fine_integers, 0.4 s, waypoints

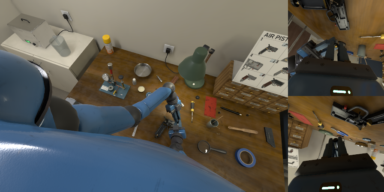R 397 -99 100, 85 5 -53, -31 85 -42, 16. L 417 -83 117, -43 -52 -74, 85 -51 -14, 16. Base. Head 22 63. Camera 89 23 962, 42 17 -89, 37 -93 0
39713,-9858,9956,-6049,20545,-2738,1580,41708,-8256,11733,23342,13984,-10034,1615,0,0,0,3753,10982

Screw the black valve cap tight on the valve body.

39693,-9838,9977,-6055,20549,-2711,0,41722,-8251,11767,25203,1854,-6810,1333,11,15,1,3736,10979
